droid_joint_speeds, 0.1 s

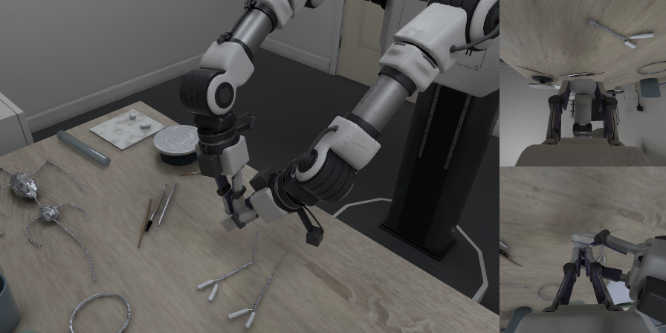R joints 107 -13 42 17 -65 -8, 711 -59 125, -5 20 -98, -23 95 21, 6. L joints 108 -16 60 -109 46 67, 709 -55 106, 17 -69 -71, 97 24 0, 43. Torso joints 614. Camera 1115 382 659, -57 -57 -60, -71 71 0

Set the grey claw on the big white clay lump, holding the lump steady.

[0.01, -0.01, 0.01, -0.03, 0.02, 0.02, 0.96, 0.00, 0.00, -0.01, -0.01, 0.00, 0.01, 0.57, 0.000]
